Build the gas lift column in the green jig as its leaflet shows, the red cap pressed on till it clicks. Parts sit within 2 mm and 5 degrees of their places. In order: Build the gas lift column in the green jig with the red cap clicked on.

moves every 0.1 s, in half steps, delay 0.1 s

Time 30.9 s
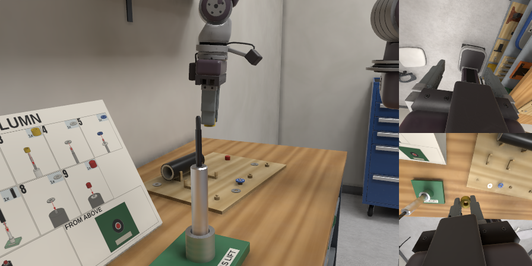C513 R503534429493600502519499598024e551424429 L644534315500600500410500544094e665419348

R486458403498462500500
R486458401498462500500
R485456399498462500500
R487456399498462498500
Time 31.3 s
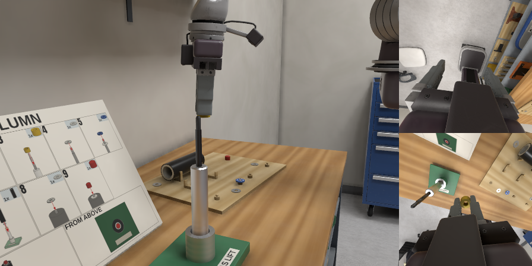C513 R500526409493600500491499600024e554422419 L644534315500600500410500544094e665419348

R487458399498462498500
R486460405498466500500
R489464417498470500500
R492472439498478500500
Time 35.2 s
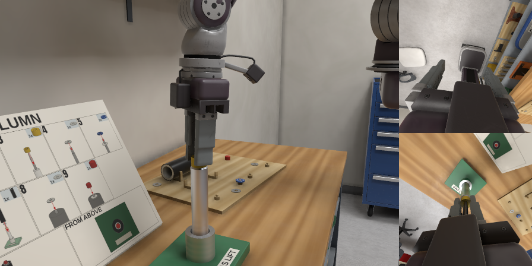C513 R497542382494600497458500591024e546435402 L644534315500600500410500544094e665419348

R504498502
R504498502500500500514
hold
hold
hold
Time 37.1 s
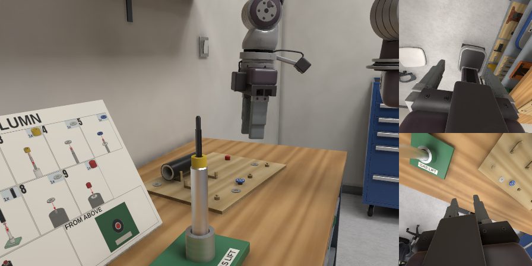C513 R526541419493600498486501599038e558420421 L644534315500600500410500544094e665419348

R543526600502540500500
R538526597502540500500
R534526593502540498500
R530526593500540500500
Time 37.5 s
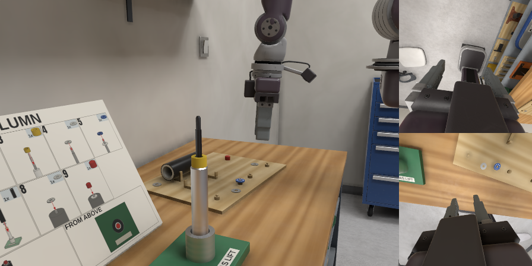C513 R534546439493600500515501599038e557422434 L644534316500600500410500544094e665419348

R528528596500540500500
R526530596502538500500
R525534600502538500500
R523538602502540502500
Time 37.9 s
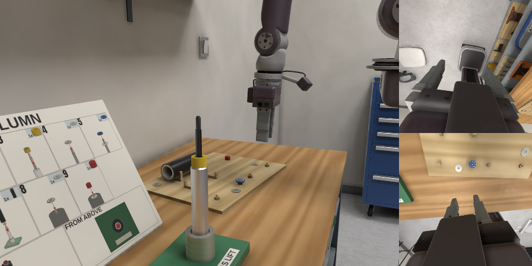C513 R539552459494600502542501591038e558427448 L644534316500600500410500544094e665419348

R521542606502538502500
R517544609502536500500
R513544607502532500500
R509544608502530500500
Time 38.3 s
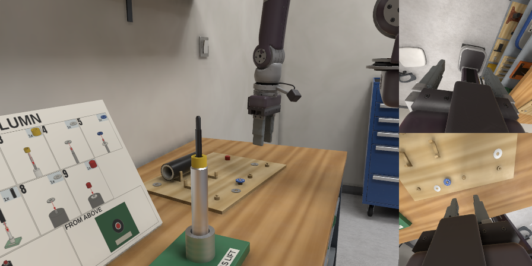C513 R542560478495600503563501578038e559436465 L644534316500600500410500544094e665419348

R503544608502526500500e506552572 Le500500502
R501544608504522500500e507558566
R496542599504518502500e508558553
R495538587504516502500e507556544
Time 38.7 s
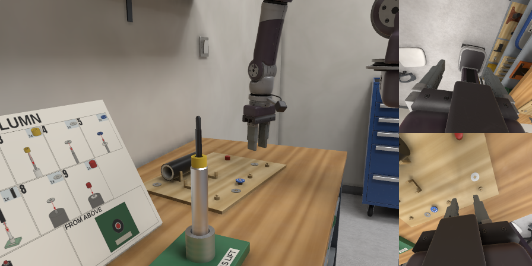C513 R543571504496600504577501563038e560447480 L644534316500600500410500544094e665419348

R495528565502510502500e502530520 Le495494494
R496518541502506500500e502532518
R498508520e499516510 Le498498498
hold
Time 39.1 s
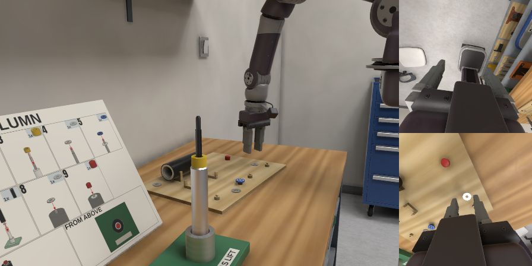C513 R542576516496600505582500558038e561456487 L644534316500600500410500544094e665419348

hold
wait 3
R500498498
hold
R500498498
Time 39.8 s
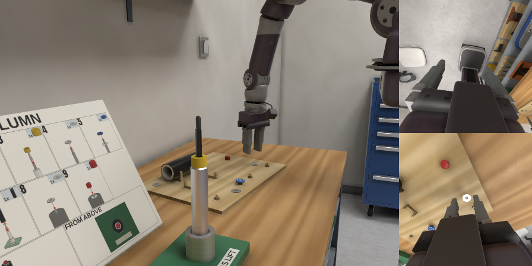C513 R541576516496600505582500558038e561457487 L644534316500600500410500544094e665419348

hold
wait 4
R506512495
R509526491500500500497
R509534491
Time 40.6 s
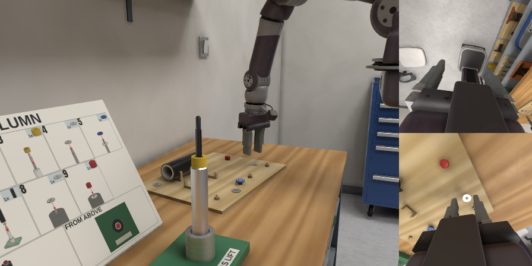C513 R542578515496600505582500558038e561458487 L644534316500600500410500544094e665419348

R506534495
R504528498
R502516498502500502500
R502508498
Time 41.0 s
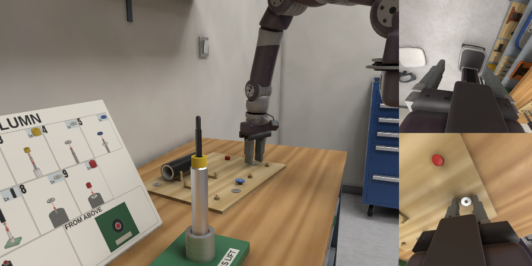C513 R543585515496600505582500558035e560464489 L644534316500600500410500544094e665419348

R502504498500500500493
R500502500
R500502500
hold
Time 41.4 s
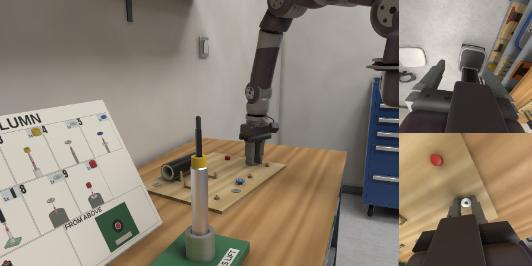C513 R543586515496600505582500558028e560465489 L644534316500600500410500544094e665419348

hold
R502500498500500500472
hold
hold
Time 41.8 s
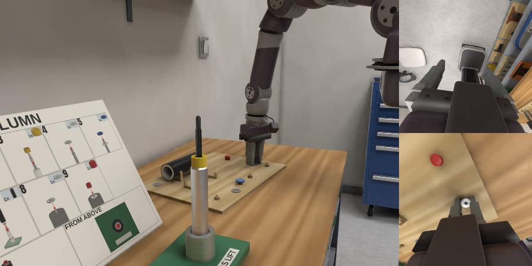C513 R543586515496600506582500558023e560465489 L644534316500600500410500544094e665419348

hold
R502482498
R500462496
R494440483500496500500
R490428463500492500500
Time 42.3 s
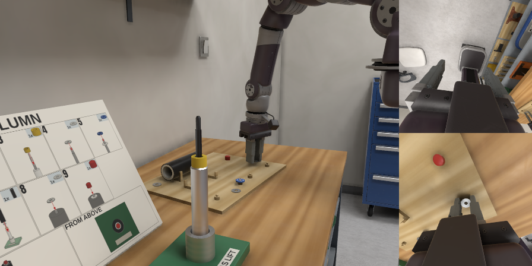C513 R542583515496600506582500558023e560462488 L644534316500600500410500544094e665419348

R481432436500484500500
R471444411500476500500
R465454399498472500500
R465454397498470500500
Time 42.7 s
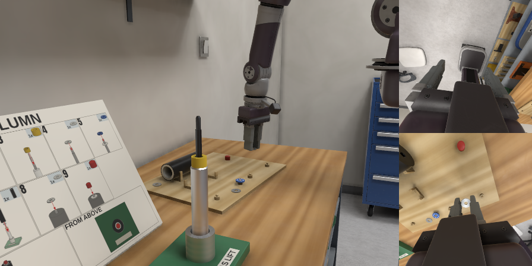C513 R539571505495600506576500564023e558448479 L644534316500600500410500544094e665419348

R467454399498470500500
R467454399498468500500
R465454399498466500500
R467454399498464498500
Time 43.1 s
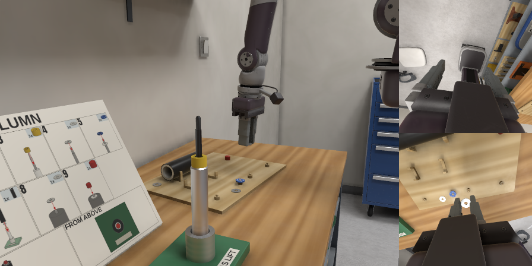C513 R531560481494600505558499581023e553438464 L644534316500600500410500544094e665419348

R467454397498464498500
R465454397498464500500
R465454399498464500500
R465452399498464500500
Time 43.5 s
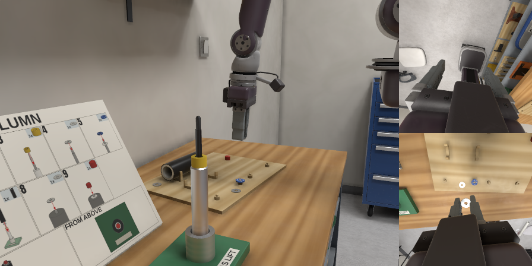C513 R523551459493600504536499593023e551429447 L644534316500600500410500544094e665419348

R465454399498464500500
R467454399498464500500
R467454399498466500500
R467454399496466500500
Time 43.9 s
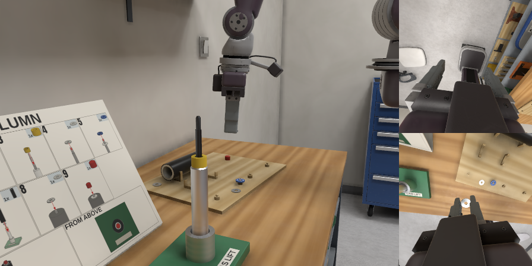C513 R516542440493600502513499599023e553423432 L644534316500600500410500544094e665419348

R465452397496466500500
R465454399498468500500
R465454399498472500500
R465454399498472500500
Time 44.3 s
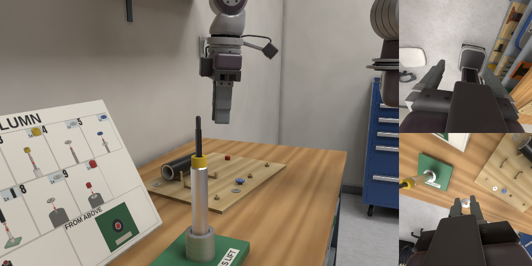C513 R508532416493600500486499599023e555420421 L644534315500600500410500544094e665419348

R467454399498474500500
R467454399498476500500
R468456407498478500500
R471460419498480500500
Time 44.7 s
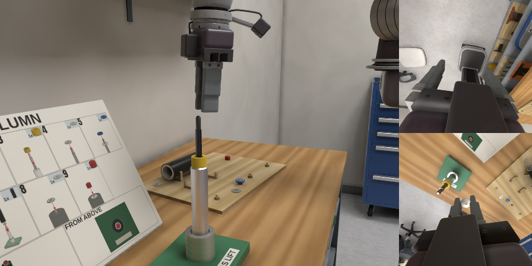C513 R500522395493600499468499595023e555421412 L644534315500600500410500544094e665419348

R479470438498486500500
R488482459498492500500
R496490480
hold
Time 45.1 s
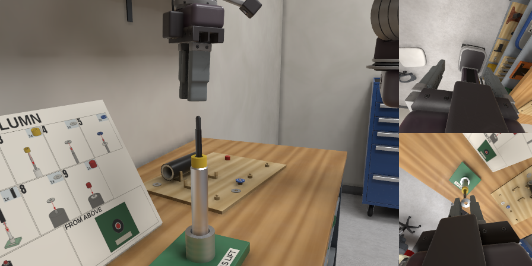C513 R495516381494600497458500591023e554423406 L644534315500600500410500544094e665419348

hold
hold
hold
hold
hold
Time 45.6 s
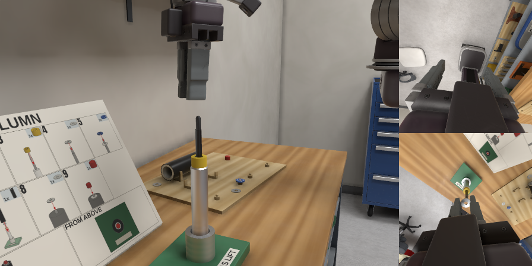C513 R495516380494600497458500591023e554423405 L644534315500600500410500544094e665419348

R504496504
hold
hold
hold
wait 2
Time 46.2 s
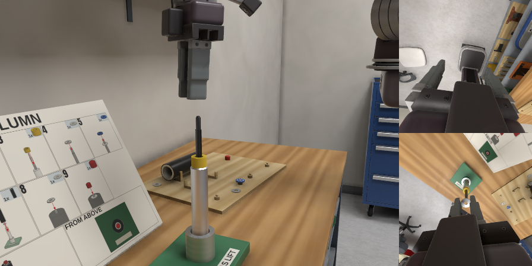C513 R495516381494600497458500591023e554423406 L644534315500600500410500544094e665419348

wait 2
R508512503
R513524505
R511528505
R506522503
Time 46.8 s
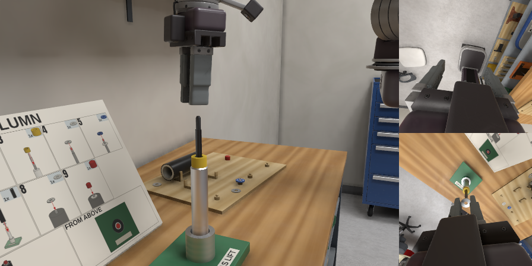C513 R496519381494600497458500591023e554424405 L644534315500600500410500544094e665419348

R502518502
R502516502
R502516502
R504518502
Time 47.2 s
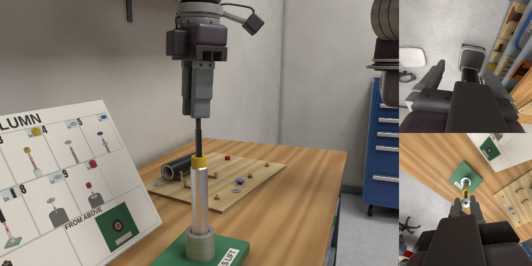C513 R497523381494600497458500591023e552425405 L644534315500600500410500544094e665419348

R504520502
R502518500
hold
hold
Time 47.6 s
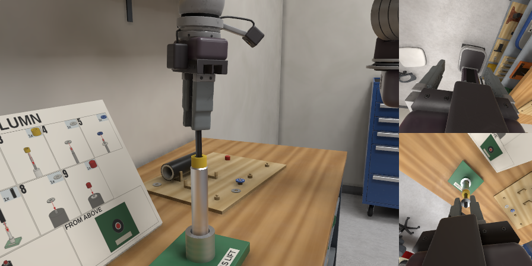C513 R497528381494600497458500591023e550427404 L644534315500600500410500544094e665419348

R504498502
hold
R502498502500500500515
hold
hold
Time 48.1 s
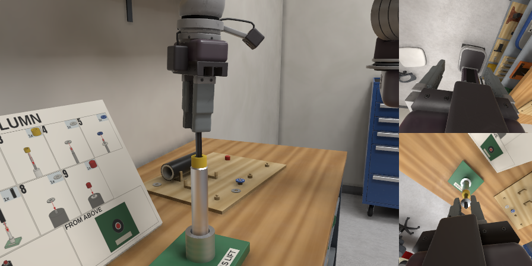C513 R497528381494600497458500591038e550428404 L644534315500600500410500544094e665419348

hold
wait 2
R504482500
R504466502
R513460513498500504500
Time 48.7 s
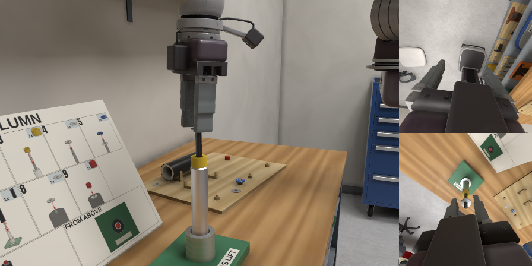C513 R497527381494600497458500591038e551427404 L644534315500600500410500544094e665419348

R525466526499504506500
R539498548497510508500
R547534567497514506500
R547552580498516504500
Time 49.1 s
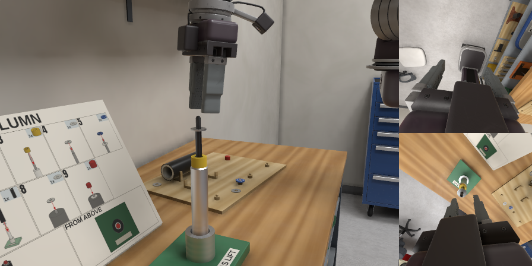C513 R501522387489599496461500592038e557421408 L644534315500600500410500544094e665419348

R541554584502520500500
R537554589502522498500
R538554591502524496500
R534552593501526494500
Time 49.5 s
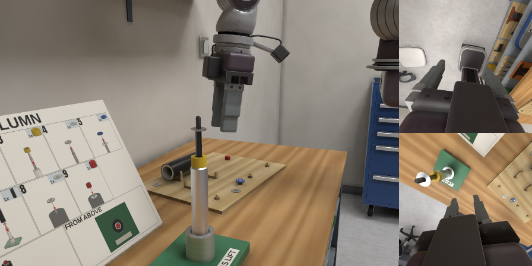C513 R510534404488599497474500597038e556421415 L644534315500600500410500544094e665419348

R532552593501528494500
R530552593501530494500
R528554594503532494500
R526552594502532496500
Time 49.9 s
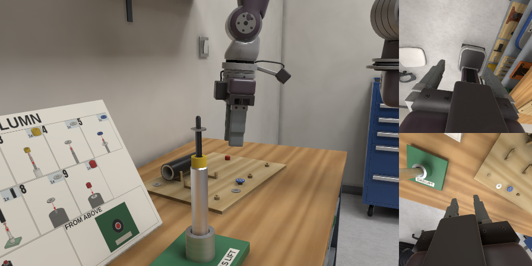C513 R516546424492600499494501600038e551426425 L644534315500600500410500544094e665419348

R524552594502534496500
R524552594502534498500
R522552594502534498500
R520552594502534500500
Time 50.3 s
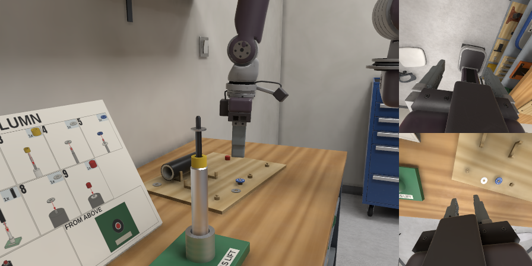C513 R521558444495600500519501598038e545435439 L644534316500600500410500544094e665419348

R518550595502532502500
R515546587502528504500
R514540577502524504500
R510530557502518504500
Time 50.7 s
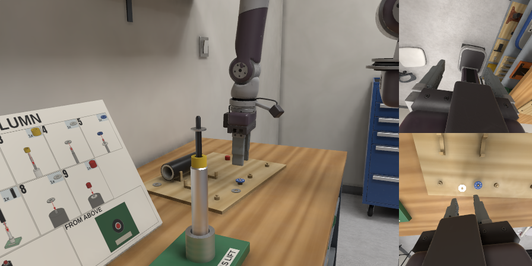C513 R524568461495600502539500592038e544444454 L644534316500600500410500544094e665419348

R506518538502512504500
R504508520502506502500
hold
hold
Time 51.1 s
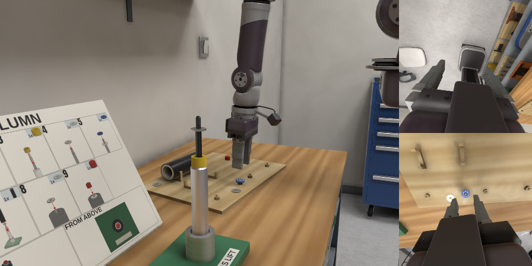C513 R526574472494600503550500587038e545449461 L644534316500600500410500544094e665419348

hold
hold
hold
hold
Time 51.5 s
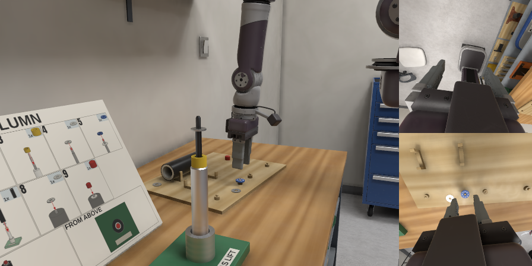C513 R526574472494600504549500587038e545449461 L644534316500600500410500544094e665419348

hold
hold
hold
R500498498
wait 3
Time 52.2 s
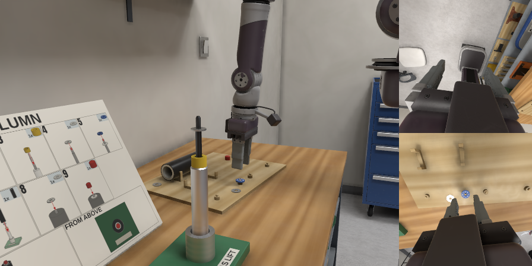C513 R526574472494600504549500587038e545449461 L644534316500600500410500544094e665419348

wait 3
R502512500
R500526500
R500536500
R500538500500502500500
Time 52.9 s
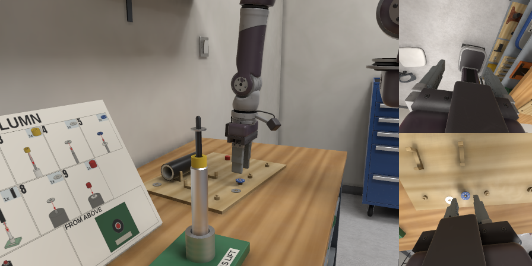C513 R526577472494600503549500587038e544452461 L644534316500600500410500544094e665419348

R500532500e483530510 Le500500502
R502522500
R502510500
R502502502
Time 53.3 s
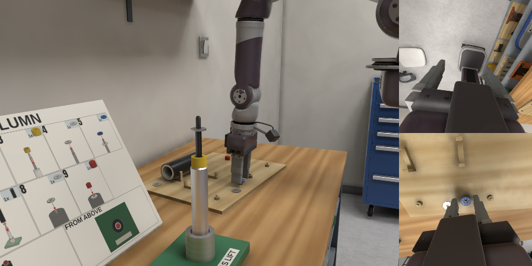C513 R526584472494600503550500586038e541458463 L644534316500600500410500544094e665419348

hold
R502498500
R500498500500500500462
hold
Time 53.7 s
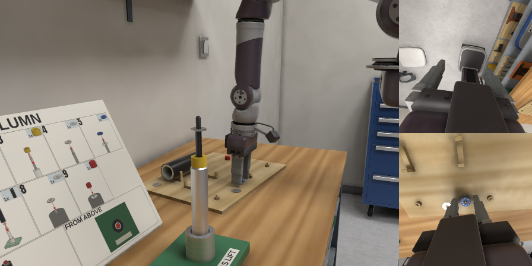C513 R526584472494600504550500587035e541459463 L644534316500600500410500544094e665419348

R502498500
hold
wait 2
R502482500
R502462498500498500500
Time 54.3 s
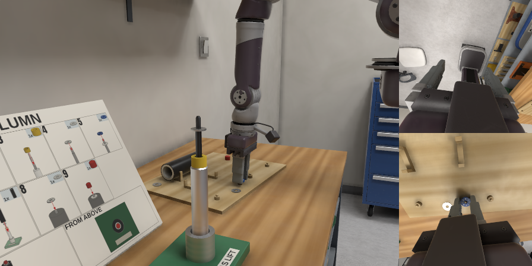C513 R526584472494600503550500587024e541459463 L644534316500600500410500544094e665419348

R499440488498496498500
R495426472497490494500
R488426447495482486500
R482432423492474481500
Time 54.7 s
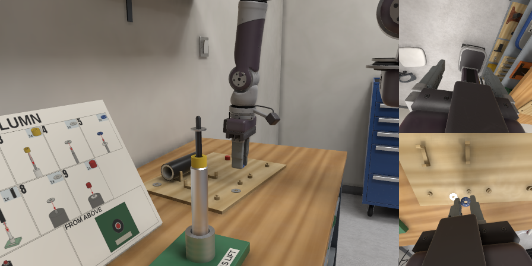C513 R525571468496600502545500589024e543449459 L644534316500600500410500544094e665419348

R479436412492470481500
R478438410492468483500
R478440410492468485500
R476438410495468486500
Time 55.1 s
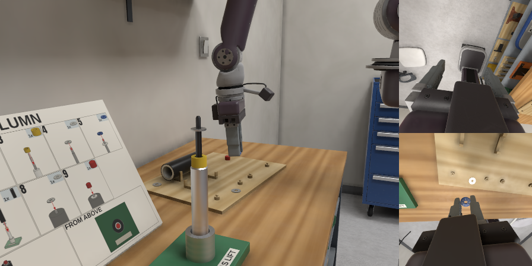C513 R520559452508600499528499596024e542438445 L644534316500600500410500544094e665419348

R475440412495468490500
R474440410497468492500
R472440410497470494500
R472440410498470498500
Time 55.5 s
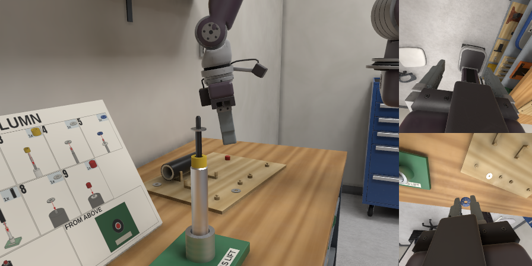C513 R514545430516599500502499600024e543432430 L644534316500600500410500544094e665419348

R472442410498470500500
R470442411498472504500
R471442411497474508500
R468442409495476511500
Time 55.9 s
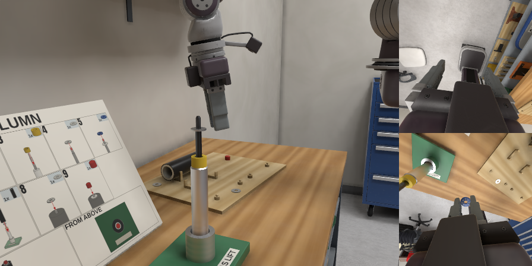C513 R508533411514599503481500598024e547427418 L644534315500600500410500544094e665419348

R468444409493478513500
R468446409494478517500
R469450415492480519500
R472456425492484519500
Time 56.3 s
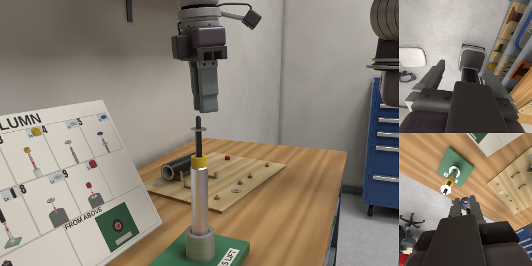C513 R500521392503600502465500594024e551424410 L644534315500600500410500544094e665419348

R478466444494488515500
R486478463495492511500
R494490483
R500494496
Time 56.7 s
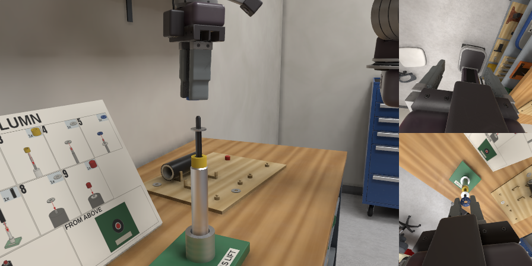C513 R496516381494600498458500591024e554423406 L644534315500600500410500544094e665419348

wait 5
R504498502
hold
hold
hold
